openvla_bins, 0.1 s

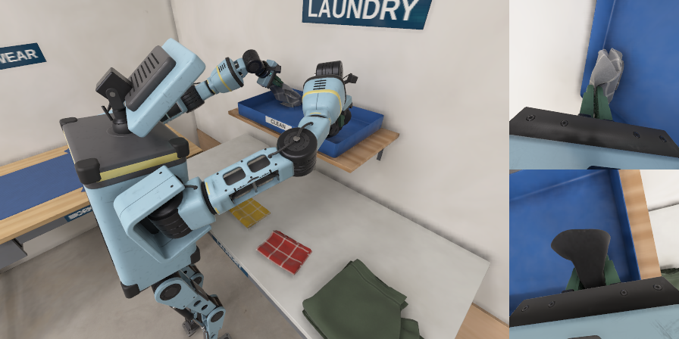R 303 -177 914, 36 55 75, 65 43 -63, 27. L 122 -409 1184, 64 18 75, -44 88 16, 4. Base. Camera 860, -6 -80 -59

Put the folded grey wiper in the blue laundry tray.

129 133 132 128 128 128 61 128 128 128 128 128 128 15 128 128 128
